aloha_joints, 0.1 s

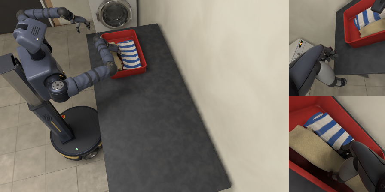R joints 82 -4 -93 81 46 -91 96, 547 116 896, 0 -1 -100, 98 -18 0, 45, tips 18 12 124, 20 72 126, 3 71 126, -12 69 121, -28 85 110. L joints 96 96 -85 133 71 -71 45, 418 383 1013, 0 1 -100, -100 -10 0, 70, tips 15 -4 125, 21 -90 126, 4 -90 125, -13 -90 122, -27 -90 109. Torso joints 659. Base. Camera 149 -995 2082, 29 46 -84, 86 -52 1
[1.683, 1.674, -1.488, 2.314, 1.242, -1.247, 0.785, 0.73, 0.015, -0.004, 0.125, 0.021, -0.090, 0.126, 0.004, -0.090, 0.125, -0.013, -0.090, 0.122, -0.027, -0.090, 0.109, 1.434, -0.063, -1.621, 1.412, 0.800, -1.585, 1.682, 0.47, 0.018, 0.012, 0.124, 0.020, 0.072, 0.126, 0.003, 0.071, 0.126, -0.012, 0.069, 0.121, -0.028, 0.085, 0.110, 0.659, 0.000, 0.000, 0.000]

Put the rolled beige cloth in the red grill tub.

[1.684, 1.675, -1.487, 2.315, 1.244, -1.248, 0.785, 0.73, 0.015, -0.005, 0.125, 0.021, -0.089, 0.126, 0.004, -0.090, 0.125, -0.012, -0.090, 0.122, -0.027, -0.091, 0.108, 1.406, -0.059, -1.615, 1.384, 0.768, -1.563, 1.660, 0.32, 0.019, 0.057, 0.111, 0.020, 0.045, 0.118, 0.004, 0.054, 0.120, -0.012, 0.064, 0.120, -0.028, 0.085, 0.110, 0.658, 0.000, 0.000, 0.000]
